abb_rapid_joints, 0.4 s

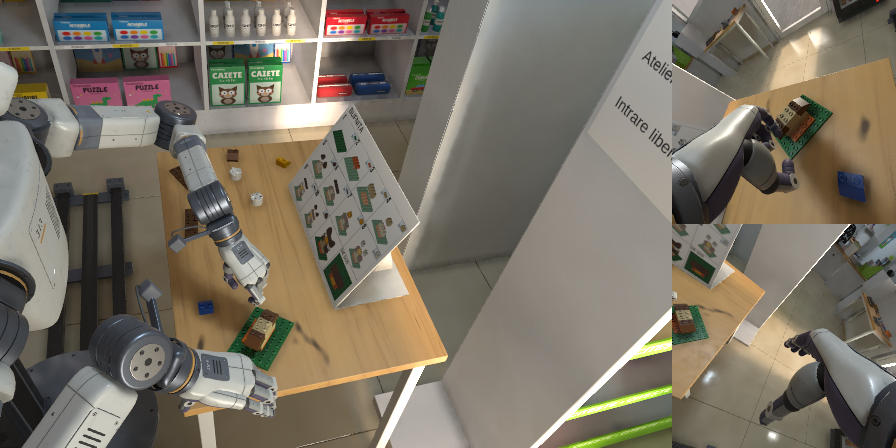R joints 117 93 -88 137 -95 84 -136, 390 -345 267, 0 0 -100, 100 0 0, 96, tips 15 -12 123, 21 106 124, 4 106 125, -13 107 122, -28 104 102. L joints 66 30 -77 116 52 -66 30, 460 -31 71, 2 0 -100, -58 82 -1, 22, tips 16 -21 107, 16 -73 108, 6 -43 74, -10 -41 65, -22 -39 59. Torso joints 560. Base. Camera 364 -708 1035, 26 64 -72, 96 -25 12
T_ROB_R: MoveAbsJ [117.3,93.3,-87.9,136.5,-95.1,84.3,-136.4], vmax, fine, tool0;
T_ROB_R: g_MoveTo 96.0;
T_ROB_R: Set_thumb [15.0,-12.0,123.1];
T_ROB_R: Set_index [21.1,105.6,124.2];
T_ROB_R: Set_middle [4.0,106.3,125.3];
T_ROB_R: Set_ring [-12.5,106.7,121.6];
T_ROB_R: Set_little [-28.1,104.4,102.2];
T_ROB_L: MoveAbsJ [65.7,29.5,-77.2,116.5,52.1,-66.5,30.4], vmax, fine, tool0;
T_ROB_L: g_MoveTo 22.2;
T_ROB_L: Set_thumb [16.5,-20.7,106.5];
T_ROB_L: Set_index [16.5,-72.5,108.1];
T_ROB_L: Set_middle [6.4,-43.2,73.8];
T_ROB_L: Set_ring [-10.0,-40.9,65.4];
T_ROB_L: Set_little [-21.8,-39.4,59.3];
Set_torso [559.7];
Set_base [0.0,0.0,0.0];

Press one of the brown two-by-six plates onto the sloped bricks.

T_ROB_R: MoveAbsJ [117.3,93.2,-87.9,136.6,-95.1,84.3,-136.4], vmax, fine, tool0;
T_ROB_L: MoveAbsJ [66.0,49.4,-75.4,119.3,81.6,-57.4,-12.9], vmax, fine, tool0;
T_ROB_L: g_MoveTo 22.1;
T_ROB_L: Set_thumb [17.1,-21.0,106.3];
T_ROB_L: Set_index [16.2,-72.5,108.1];
T_ROB_L: Set_middle [6.5,-43.2,73.9];
T_ROB_L: Set_ring [-10.0,-39.9,66.2];
T_ROB_L: Set_little [-20.7,-39.4,59.2];
Set_base [0.0,-0.2,0.0];
